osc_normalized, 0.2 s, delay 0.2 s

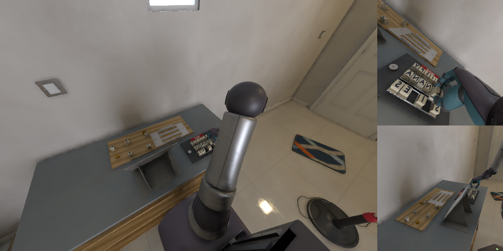R 402 -304 841, 16 1 -99, 99 2 16, 17, tips 15 30 124, 23 63 125, 6 62 126, -10 43 56, -22 42 51. Base. Head -31 44. Camera 11 110 1517, 61 -36 -70, -51 -86 0

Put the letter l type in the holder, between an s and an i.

[-0.002, -0.002, -0.035, 0.003, -0.007, -0.011, 0.94, 0.000, 0.000, 0.000, 0.000, 0.000, 0.000, 0.000, 0.000, 0.000, 0.000, 0.000, 0.000, 0.000, 0.000, 0.000, 0.000, 0.000, 0.000, 0.000, 0.000]
